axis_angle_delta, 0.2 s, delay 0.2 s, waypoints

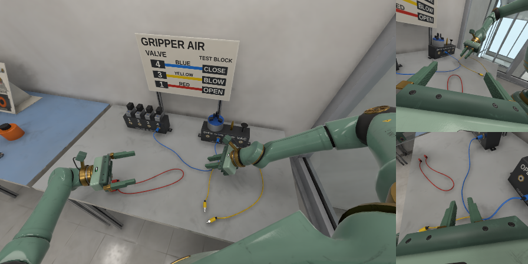R 421 -209 84, 51 58 -63, 76 -65 1, 27. L 472 83 149, -9 -99 -7, -100 9 0, 110. Base. Camera 99 -30 654, 64 -25 -72, -37 -93 0

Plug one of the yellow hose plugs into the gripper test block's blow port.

right position: -3.8 2.5 -0.1; rotation: 0.01 0.01 1.00 25.9
left position: 0.0 0.0 0.0
base: 0.0 0.0 0.0
